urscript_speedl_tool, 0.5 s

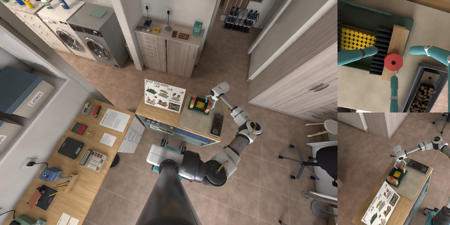R 424 1057 505, 0 100 0, 82 0 -58, 67, tips 0 -41 199, 34 19 199, -34 21 199. Base. Camera 1186, 0 93 36, 100 0 0

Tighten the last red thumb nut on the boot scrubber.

speedl(in_tool([-0.003, -0.002, -0.052, 0.05, 0.03, -0.04]), a=5)
rq_move(153)
set_thumb([0.000, 0.001, 0.002])
set_index([0.000, 0.000, 0.000])
set_middle([0.000, -0.002, 0.002])
set_base([0.000, 0.000, 0.000])
